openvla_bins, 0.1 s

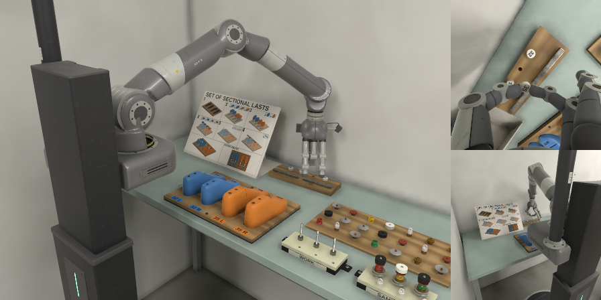R 330 45 1517, 0 92 38, -11 38 -92, 13, tips 0 -20 158, 30 104 172, 0 16 160, -30 107 171. Base. Camera 709, 1 -92 -38

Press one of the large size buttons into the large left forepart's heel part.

117 126 118 128 102 118 0 128 128 128 128 125 130 128 128 128 128 126 129 128 128 128
